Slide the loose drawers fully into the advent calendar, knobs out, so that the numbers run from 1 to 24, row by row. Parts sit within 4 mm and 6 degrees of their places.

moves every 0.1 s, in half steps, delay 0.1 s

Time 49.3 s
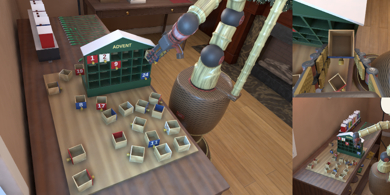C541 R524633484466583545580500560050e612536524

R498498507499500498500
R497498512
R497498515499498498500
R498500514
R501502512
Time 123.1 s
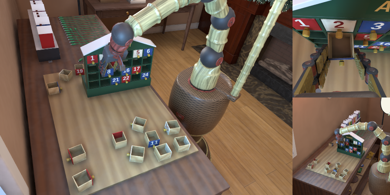C541 R468644464475587542586500550049e567551492

R495496509495508496500
R495494509493508498500
R493492510493506498500
R495492509493506498500
R496494508494506499500
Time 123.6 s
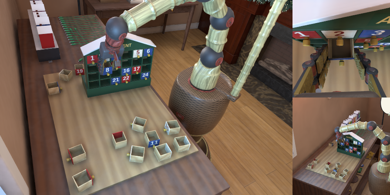C541 R466644466480590539589500545049e565551493

R498496504497504500500
R500496503
hold
hold
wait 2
R504498502
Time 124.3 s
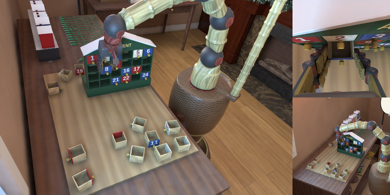C541 R465643467481591538590501543049e564551493

hold
hold
R503496500
hold
R503496500500500500510
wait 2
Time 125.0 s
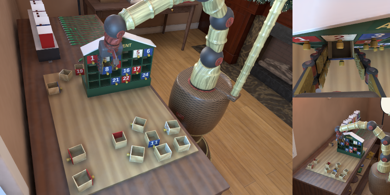C541 R466643467481591538590501543049e564551493

R501498502
hold
hold
R503496500
R509496488
R516496472
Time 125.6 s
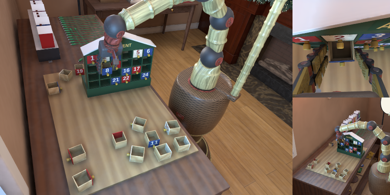C541 R466643467481591538590501543059e564551493

R523498457
R525498453
R526498468
R524496489
R523494513499500498500
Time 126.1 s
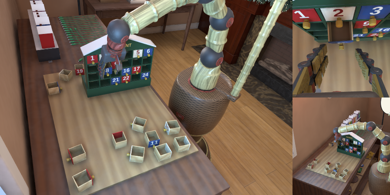C541 R470644458481590538590501543059e565551490

R516494528
R506496538
R493496543
R486498541
R484498535
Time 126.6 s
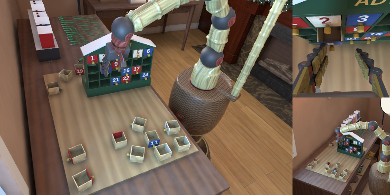C541 R473643464482591538590500543059e569549494

R489496526
R495496519
hold
Re492514496
hold
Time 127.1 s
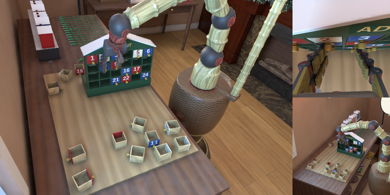C541 R470643470482591538590500543059e568549496

hold
R509498483
R519498463500496497500
R528502451502476486500
R529508450502452473500
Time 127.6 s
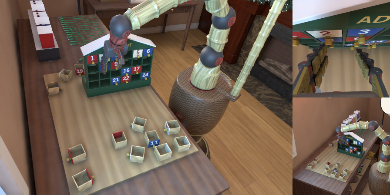C541 R472643466482591538590499544059e568550494

R527512456500436464500
R525514463500430460500
R522514470498428461500
R521514471496426462500
R522514473493426465500
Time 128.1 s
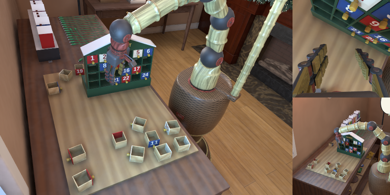C541 R478647455491594531552478582059e566550491

R521516474492424466500
R519514475490424467500
R517514477490424467500
R517514477490424470500
R519514478486424473500
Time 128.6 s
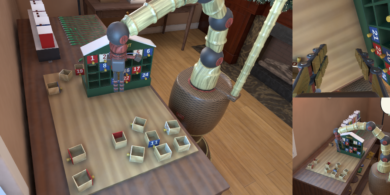C541 R483651448502597523482478596059e564551489

R519514478484424472500
R519512478482424473500
R519512478482424476500
R519512478480422477500
R519514478477422480500
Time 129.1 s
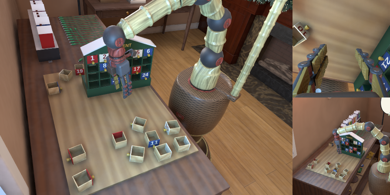C541 R487655442512598514423500564059e561553488

R516514478474424479500
R517512479474424482500
R519512478474424482500
R520514477472424484500
R519516475469424486500
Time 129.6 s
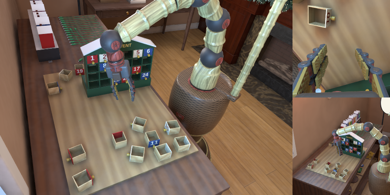C541 R491659436522597505403523499059e558555487

R519514475467424487500
R521514474466426488500
R522516473464426490500
R522518470463426491500
R524518469462430494500
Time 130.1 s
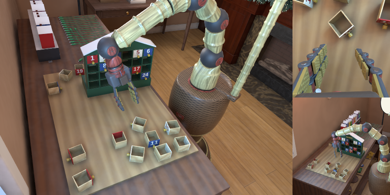C541 R496664429533594497429522433059e554558485

R524520469464436495500
R524518472471450495500
R517514477480466497500
R510506487489484499500
hold
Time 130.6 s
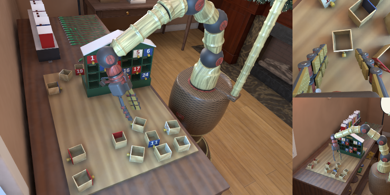C541 R501670421540591490472502404059e552562482

hold
hold
R510508500
R518520497
R519536495
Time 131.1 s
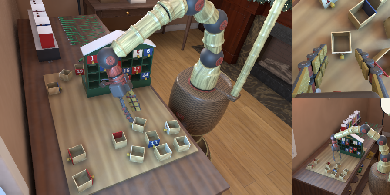C541 R502670420541591489474500404059e552562482

R515544496
R509544498
R504534502498500501486
R501520502
hold
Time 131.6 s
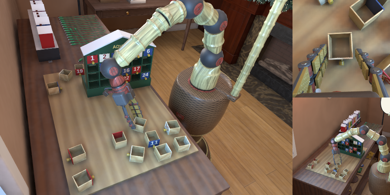C541 R505681419541591489474500404059e551565479

R501498502
Re495516496
hold
R501494502
R501478504503504500494
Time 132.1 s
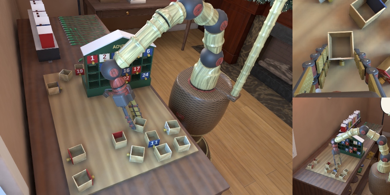C541 R505682419541591488474500404049e551566480

R499460506508512501500
R501448514521534504500
R501452524533554507500
R499456531539568511500
R498462534540572512500
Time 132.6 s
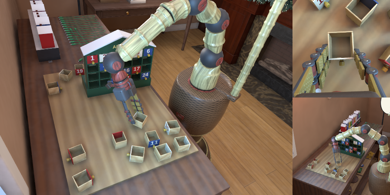C541 R505674422536593492453511413049e555561482

R500468536538574514500
R500472536537574515500
R498474534533576517500
R497474532530578520500
R500476533529578521500
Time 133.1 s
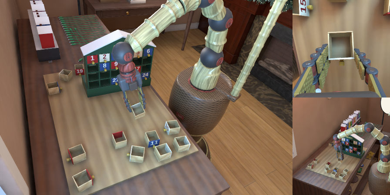C541 R504666430523597504409522466049e564554486

R499476531527578522500
R499476531525578523500
R499476531524578527500
R500478533520578530500
R500478533518576529500
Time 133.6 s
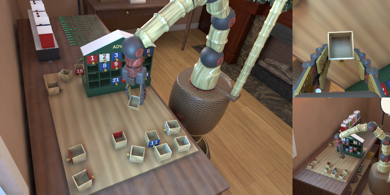C541 R504661438509598515407503536049e571550489

R499476531514576532500
R498476530513578533500
R498476530510578535500
R499476531508576537500
R498478534508576540500
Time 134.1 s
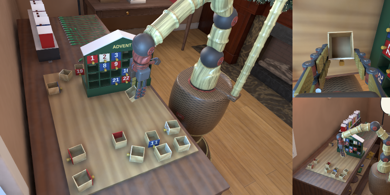C541 R503656445495596526454475585049e577547492

R498476534506574541500
R498476534502574542500
R498474537498572544500
R498476540497572545500
R494474542497570548500
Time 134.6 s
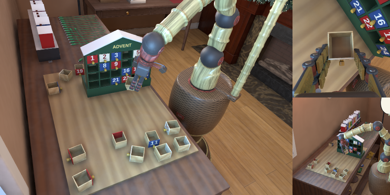C541 R503651454482591537525468591049e583545496

R493474546493570550500
R491476550492564549500
R484482555492550539500
R480488556494532525500
R483494546497516512500
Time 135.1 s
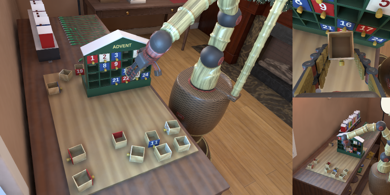C541 R500645465470584546578495562049e589544501

R488494530
R495496514
R499496506
hold
hold
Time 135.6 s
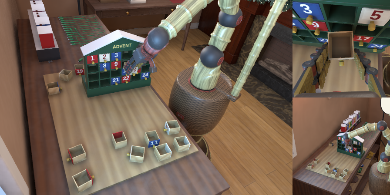C541 R497645472468583547583500556049e590544503

R501498504
R499498508
R496498511
R494498512
R497500512
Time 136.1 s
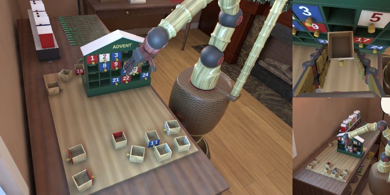C541 R497645473468583547583500556049e590544504

R501502512
R503502510497502500500
R497498510495506496500
R496496511494508495500
R494494512494510495500
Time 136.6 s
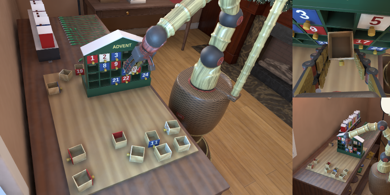C541 R496645475470584545584500555049e590544505

R494494512495508496500
R494494512494508495500
R494494512494508495500
R494494512495510496500
R494494512495508496500
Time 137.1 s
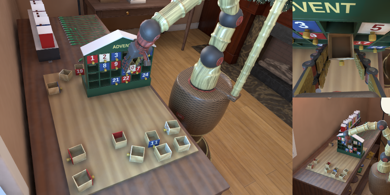C541 R494644477476588542587500549049e588543505

R496494511495508496500
R494494512493508498500
R494494512495508496500
R495494509495506496500
hold
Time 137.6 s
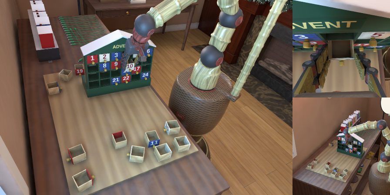C541 R492643479481590539590500543049e587543506

hold
hold
R501498502500500500510
hold
hold
R501496502
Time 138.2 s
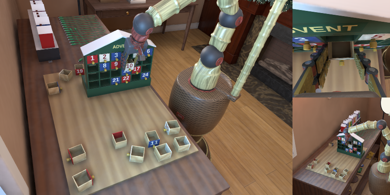C541 R492643479482591538590500543049e586543506

hold
hold
R505498494
R513498477
R520498464
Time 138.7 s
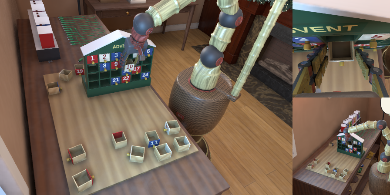C541 R492643479482591538590500543059e586543506

R523498457
R523498465
R523498485
R522498506
R520498523
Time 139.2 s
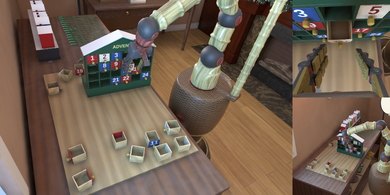C541 R497644470482591538590500543059e587543504

R510496533
R496496541
R487496543
R485498537
R489498529
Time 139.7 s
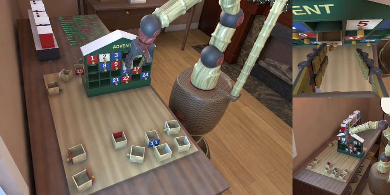C541 R498643478482591538590500543059e590542507

R493498520
R497496512
R499496506
hold
hold
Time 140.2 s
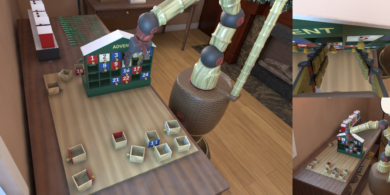C541 R497643482482591538590500543059e590542508

R509498483
R519498463502496499500
R528502448505476486500
R533506444506454472500
R534512449505438464500
